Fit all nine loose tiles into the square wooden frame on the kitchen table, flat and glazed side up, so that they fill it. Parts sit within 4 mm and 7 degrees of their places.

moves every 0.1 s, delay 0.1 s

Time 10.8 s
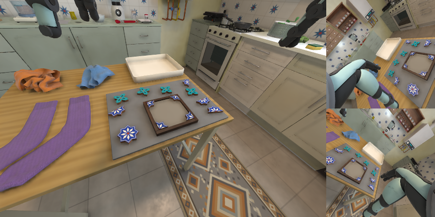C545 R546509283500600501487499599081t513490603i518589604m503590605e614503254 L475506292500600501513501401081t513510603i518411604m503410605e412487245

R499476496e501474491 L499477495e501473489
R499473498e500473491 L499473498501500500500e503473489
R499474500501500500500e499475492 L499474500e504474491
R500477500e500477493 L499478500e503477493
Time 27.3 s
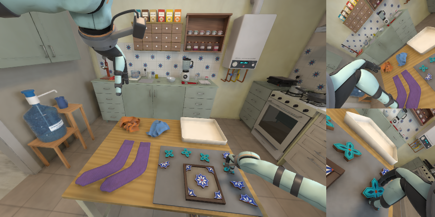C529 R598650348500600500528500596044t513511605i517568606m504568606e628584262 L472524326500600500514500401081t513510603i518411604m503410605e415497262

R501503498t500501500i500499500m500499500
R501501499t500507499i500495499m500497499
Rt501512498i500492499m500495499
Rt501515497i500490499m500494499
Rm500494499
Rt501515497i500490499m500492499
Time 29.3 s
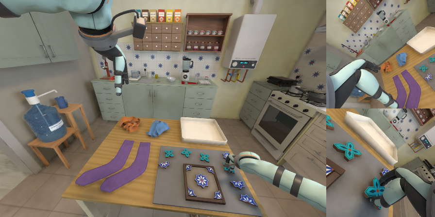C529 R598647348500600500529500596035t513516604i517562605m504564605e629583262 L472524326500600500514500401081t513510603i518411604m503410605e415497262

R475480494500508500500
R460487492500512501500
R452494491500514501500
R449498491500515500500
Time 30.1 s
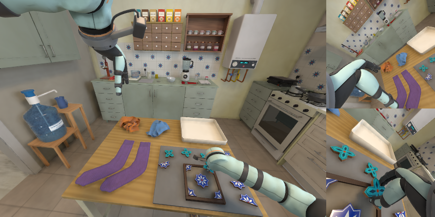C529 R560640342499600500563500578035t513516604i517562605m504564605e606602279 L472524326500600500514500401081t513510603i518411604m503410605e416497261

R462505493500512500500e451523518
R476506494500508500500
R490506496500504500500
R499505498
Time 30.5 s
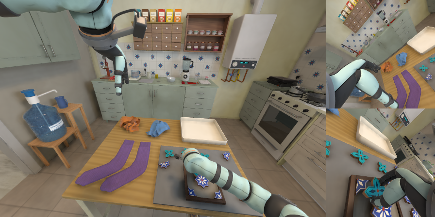C529 R546642339500600500574500568035t513516604i517562605m504564605e593610283 L472524326500600500514500401081t513510603i518411604m503410605e416497261

hold
hold
hold
hold
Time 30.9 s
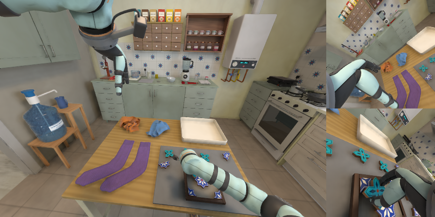C529 R545644339500600500574500567035t513516604i517562605m504564605e592610283 L472524326500600500514500401081t513510603i518411604m503410605e416497262

R501500499499500499500
R502501499
R502502499
R502503499
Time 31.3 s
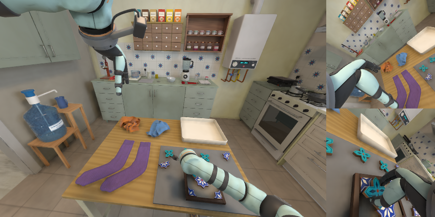C529 R545644339501600499574500567035t513516604i517562605m504564605e592610283 L472524326500600500514500401081t513510603i518411604m503410605e416497262

R501505499
R501505499
R501504499
R501504498t500512498i501494499m499495499
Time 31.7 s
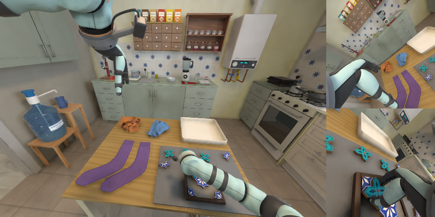C529 R545647339501600499574500567035t513516604i517562605m504564605e592610283 L472524326500600500514500401081t513510603i518411604m503410605e416497262

R501503498t500504500i500498500m500498500
Rt500499500i500501500m500501500
Rt500499500i500501500
Rt500499500i500502500m500502500
Rt500498500i500502500m500503500
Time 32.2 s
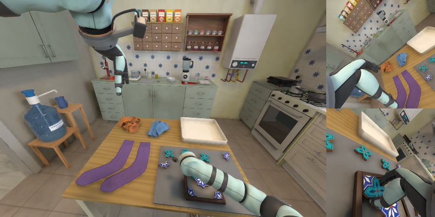C529 R545648339501600499574500567039t513513605i517565605m504566605e592610282 L472524326500600500514500401081t513510603i518411604m503410605e416497262

Rt500497500i500503500m500504500
Rt500496500i500503500
Rt500498500i500502500m500503500
hold
Rm500502500
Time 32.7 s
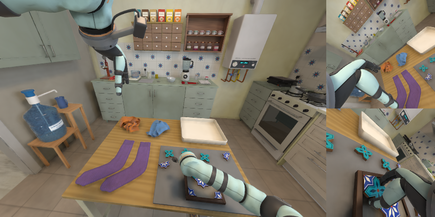C529 R545648339501600499574500567046t513510605i517567605m504569605e592610282 L472524326500600500514500401081t513510603i518411604m503410605e416497262

hold
hold
R501494499
R501488500t500498500i500502500m500502500
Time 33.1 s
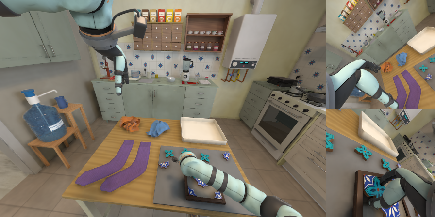C529 R545647339501600499574500567046t513510604i517567605m504571605e592610282 L472524326500600500514500401081t513510603i518411604m503410605e416497262

R498483502500497500500m500499500
R494481505500494500500t500499500
R488485512500489500500
R483491517500484500500i501501500
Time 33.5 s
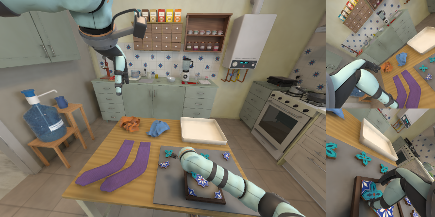C529 R542640343501600499567500574048t513509605i517569605m504570605e591608286 L472524326500600500514500401081t513510603i518411604m503410605e416497262

R481495520500482500500m499500500
R480498521501481501500
R479499520501481501500
R479499520500481501500
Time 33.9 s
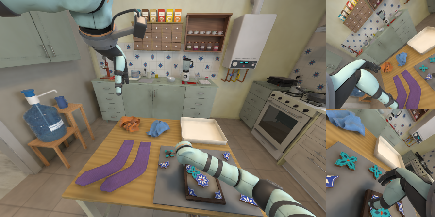C529 R533639352502600500544500590048t513509604i518570605m503570605e588601292 L472524326500600500514500401081t513510603i518411604m503410605e416497261

R480499520500480501500
R480499520501480502500
R479499520501481502500
R479499520500481501500e481487515
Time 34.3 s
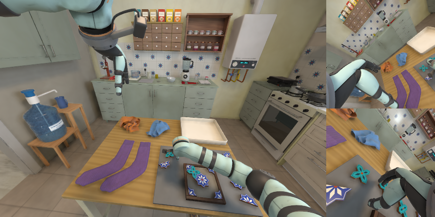C529 R523639362501600500516500599048t513509604i518570605m503570605e585596297 L472524326500600500514500401081t513510603i518411604m503410605e416497261

R480502521500481501500e479487514
R481504520501482501500
R486507514501486501500
R491509509501490501500
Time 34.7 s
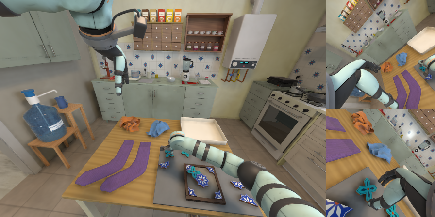C529 R515641370501600500490500599048t513509604i518570605m503570605e579593301 L472524326500600500514500401081t513510603i518411604m503410605e416497261

R496508504
R500506499500499501500
R501503498
hold
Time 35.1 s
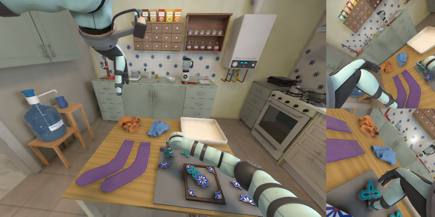C529 R513644372500600500485500599048t513509604i518570605m503570605e577593301 L472524326500600500514500401081t513510603i518411604m503410605e416497261

hold
hold
hold
R502499498
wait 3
R502503498
R502508497i500499500
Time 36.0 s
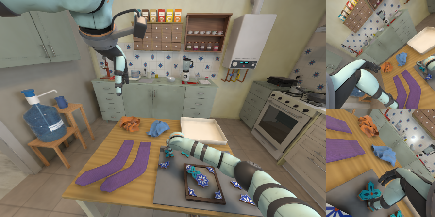C529 R513644372500600500486500599048t513509604i518570605m503570605e577594301 L472524326500600500514500401081t513510603i518411604m503410605e416497261

R502511497t500505500i500496500m500498500
R501511498t500502500i500497500
R501508498t500503500i500499500m500499500
R501505498t500508499i500495499m500497499
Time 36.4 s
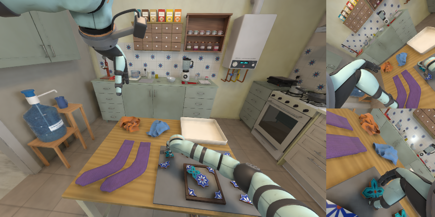C529 R513649372500600500486500599044t513512605i518567605m503569605e576596300 L472524326500600500514500401081t513510603i518411604m503410605e416497261

Rt500501500i500499500m500499500
Rt500506500i500495500m500497500
Rt501511498i499492499m500495499
Rt501515497i499490499m500494499
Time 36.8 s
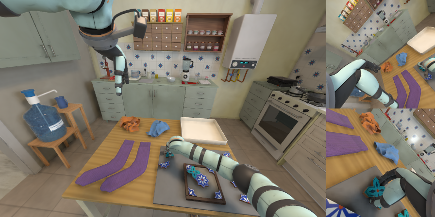C529 R513650372500600500486500599039t513514605i518565605m503567605e576596300 L472524326500600500514500401081t513510603i518411604m503410605e416497261

hold
Rt501515497i500490499m500492499
hold
Ri501490498
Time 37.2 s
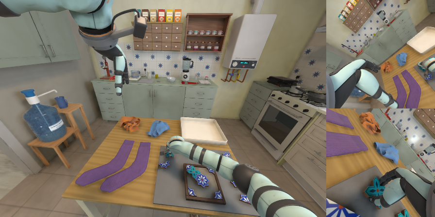C529 R513650372500600500486500599035t513516604i517563605m503566605e576596300 L472524326500600500514500401081t513510603i518411604m503410605e416497261

Rt500515497
hold
R502494499
R502487498
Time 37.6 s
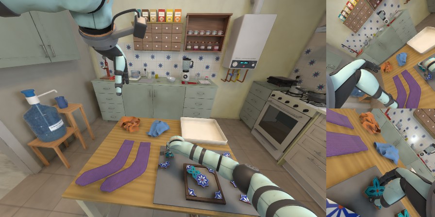C529 R513649372500600500486500599035t513516604i518562605m503565605e577596300 L472524326500600500514500401081t513510603i518411604m503410605e416497261

R503481494500499500500
R506477489500497500500
R513480478500493500500
R520487467500489500500e531495492
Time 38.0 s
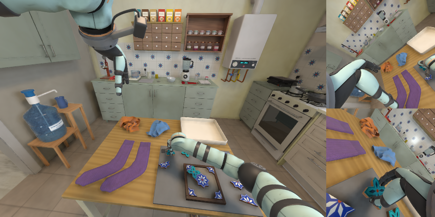C529 R516641366500600500480500598035t513516604i518562605m503565605e584593299 L472524326500600500514500401081t513510603i518411604m503410605e416497261

R524493460500487501500e536495487
R526498457500487501500
R526500457499487500500
R525500457499486500500
